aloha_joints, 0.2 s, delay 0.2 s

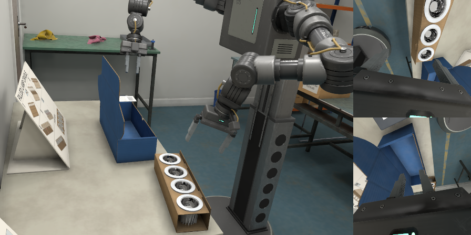R joints 104 35 -126 106 -35 6 -103, 543 -169 251, 12 42 -90, -99 14 -7, 34. L joints 57 68 -77 119 -60 -19 23, 432 364 159, 24 -21 -95, 91 -28 29, 110. Torso joints 873. Base. Camera 923 1206 633, -38 -84 -38, -92 37 11
[0.999, 1.192, -1.339, 2.075, -1.055, -0.338, 0.399, 1.00, 1.817, 0.614, -2.195, 1.849, -0.608, 0.099, -1.794, 0.31, 0.873, 0.000, 0.000, 0.000]

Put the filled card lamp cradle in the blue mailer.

[1.043, 1.109, -1.340, 1.878, -1.120, -0.241, 0.375, 1.00, 1.830, 0.551, -2.196, 1.643, -0.723, 0.306, -1.927, 0.31, 0.874, 0.000, 0.000, 0.000]
